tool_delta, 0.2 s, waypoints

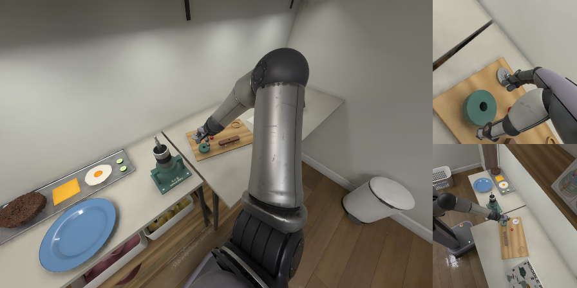R -61 507 488, 0 100 -1, -55 0 84, 71, tips 12 -2 105, 20 81 105, 5 81 105, -8 34 56. Base. Head -49 47. Camera 585, 0 73 68, 100 0 0

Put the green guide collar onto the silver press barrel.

R501500508499500504501t500500500i500500500m500500500r500500500 B500500500
